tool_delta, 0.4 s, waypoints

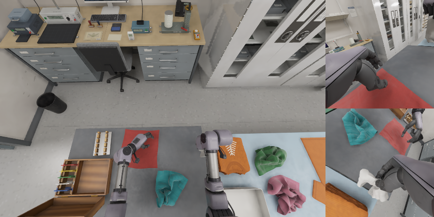R 262 806 103, 43 90 1, -90 43 -2, 0, tips 15 42 123, 21 55 125, 5 53 125, -12 43 56, -28 40 51. L -89 887 151, 47 88 10, -39 30 -87, 43, tips 15 -18 124, 23 -76 125, 5 -76 125, -11 -40 66, -27 -37 59. Base. Camera 1777, 0 91 41, 100 0 0

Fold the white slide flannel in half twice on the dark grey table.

R500500500t503522490i499489496m500490495r500499501l500500500 L500500500500500500501t500500500i500500500m500500500r500500500l500500500 B500500500
